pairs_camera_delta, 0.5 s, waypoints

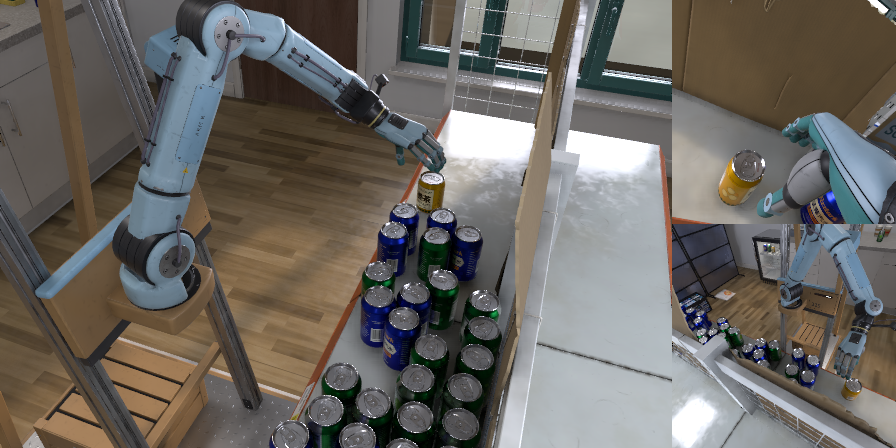R 198 -148 1387, 36 72 59, 81 7 -58, 89, tips 15 -5 125, 21 99 126, 4 98 126, -12 99 122, -28 98 106. Camera 901, 0 -78 -62

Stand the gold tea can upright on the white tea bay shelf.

position x=-28 y=-8 z=-27 rotation rx=+4.4 ry=+4.6 rz=-5.8 grip=+1 thumb thumb_x=+0 thumb_y=+0 thumb_z=+0 index index_x=+0 index_y=+1 index_z=+0 middle middle_x=+0 middle_y=+0 middle_z=+0 ring ring_x=+0 ring_y=+2 ring_z=+0 little little_x=+0 little_y=+2 little_z=-1
